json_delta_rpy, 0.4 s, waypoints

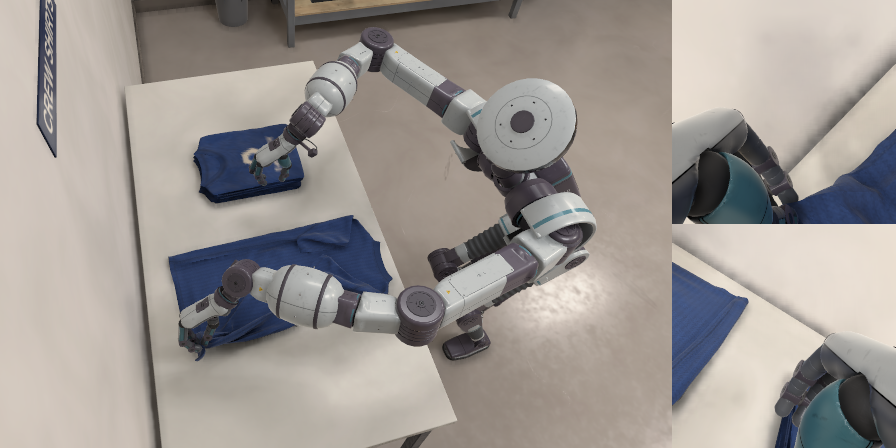R 775 -305 148, 0 0 -100, 100 -9 0, 38, tips 21 29 153, 30 87 154, 6 87 154. L 1083 170 101, 11 32 -94, -99 2 -11, 0, tips 22 -51 151, 30 -69 155, 5 -68 153. Base. Camera 980 808 1509, -21 -53 -82, -96 29 6

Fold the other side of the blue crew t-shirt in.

{"right": {"position": {"x": 0.1, "y": 0.0, "z": -0.1}, "thumb": {"thumb_x": -0.2, "thumb_y": 0.2, "thumb_z": 0.1}, "index": {"index_x": 0.0, "index_y": -0.5, "index_z": 0.0}, "middle": {"middle_x": 0.0, "middle_y": 0.6, "middle_z": 0.1}}, "left": {"position": {"x": 2.5, "y": -42.1, "z": 3.5}, "rotation": {"roll": 13.7, "pitch": -2.3, "yaw": -2.7}, "thumb": {"thumb_x": 1.7, "thumb_y": -15.1, "thumb_z": -6.0}, "index": {"index_x": -0.6, "index_y": 13.5, "index_z": -5.2}, "middle": {"middle_x": 0.3, "middle_y": 3.8, "middle_z": -1.8}}, "base": {"forward": 0.1, "left": 0.0, "turn_left": 0.0}}
